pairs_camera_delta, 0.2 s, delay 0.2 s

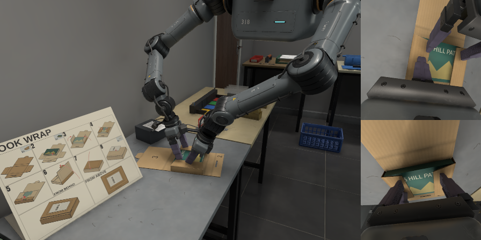R 7 131 1099, 32 90 29, 25 -38 89, 94. L 37 161 1031, -42 74 53, 22 -48 85, 0. Base. Camera 1392, -2 -92 -38

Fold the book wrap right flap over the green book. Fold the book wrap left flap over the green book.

R: position x=+0 y=+12 z=+6 rotation rx=-0.1 ry=+0.0 rz=+0.0 grip=+1 | L: position x=+0 y=+3 z=+0 rotation rx=-0.2 ry=+0.0 rz=-0.1 grip=+1 | base forward=+0 left=+0 turn_left=+0.0
